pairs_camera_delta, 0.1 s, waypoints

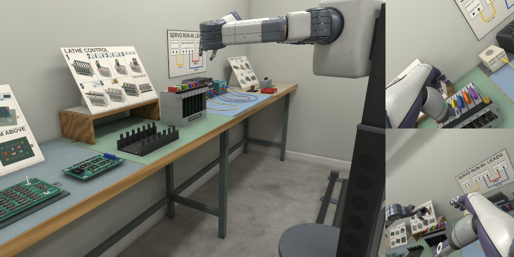R 505 -487 1499, -78 40 -48, -63 -50 60, 96, tips 15 -12 123, 21 106 124, 4 106 125, -13 107 122, -28 104 102. L 68 -370 1410, -23 87 44, 77 44 -46, 33, tips 16 -14 124, 15 -80 125, 6 -43 74, -10 -40 66, -22 -39 59. Base. Camera 1216, -1 -96 -29

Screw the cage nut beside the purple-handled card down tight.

done
